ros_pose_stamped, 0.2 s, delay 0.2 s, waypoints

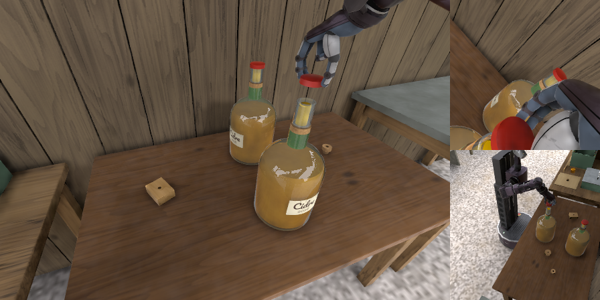R 511 -292 1107, 0 0 -100, 97 26 0, 42, tips 13 9 105, 20 64 105, 5 63 105, -8 36 47, -18 35 43. Base. Head -13 37. Camera 135 -23 1245, 78 -19 -60, -23 -97 0
pose: {position: {x: 0.5110, y: -0.2921, z: 1.1070}, orientation: {x: 0.608, y: 0.794, z: 0.000, w: 0.002}}
gripper: {position: 0.0415}
thumb: {thumb_x: 0.0128, thumb_y: 0.0093, thumb_z: 0.1046}
index: {index_x: 0.0200, index_y: 0.0639, index_z: 0.1055}
middle: {middle_x: 0.0054, middle_y: 0.0630, middle_z: 0.1053}
ring: {ring_x: -0.0082, ring_y: 0.0356, ring_z: 0.0467}
little: {little_x: -0.0182, little_y: 0.0346, little_z: 0.0431}
base: {forward: 0.0000, left: 0.0000, turn_left: 0.000}
head: {pan: -0.235, tilt: 0.643}

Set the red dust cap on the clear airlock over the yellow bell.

pose: {position: {x: 0.5106, y: -0.2920, z: 1.0988}, orientation: {x: 0.608, y: 0.794, z: 0.000, w: 0.002}}
gripper: {position: 0.0271}
thumb: {thumb_x: 0.0136, thumb_y: 0.0214, thumb_z: 0.1036}
index: {index_x: 0.0195, index_y: 0.0589, index_z: 0.1051}
middle: {middle_x: 0.0052, middle_y: 0.0568, middle_z: 0.1032}
ring: {ring_x: -0.0083, ring_y: 0.0349, ring_z: 0.0472}
little: {little_x: -0.0177, little_y: 0.0338, little_z: 0.0437}
base: {forward: -0.0002, left: 0.0001, turn_left: 0.000}
head: {pan: -0.226, tilt: 0.658}
